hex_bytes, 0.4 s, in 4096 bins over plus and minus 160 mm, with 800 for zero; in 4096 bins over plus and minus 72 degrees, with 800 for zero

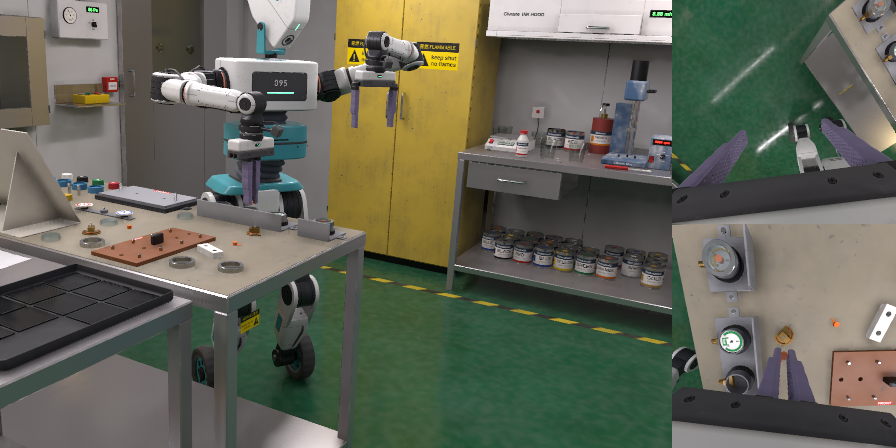R -213 416 1808, 0 100 0, -64 0 -77, 11. L 130 240 2217, 0 100 0, -86 0 -51, 128. Base. Camera 512, 1 25 97, 100 -5 0

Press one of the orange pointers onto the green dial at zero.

7EA71E8038078079CFFFF800800800800800800000800800800
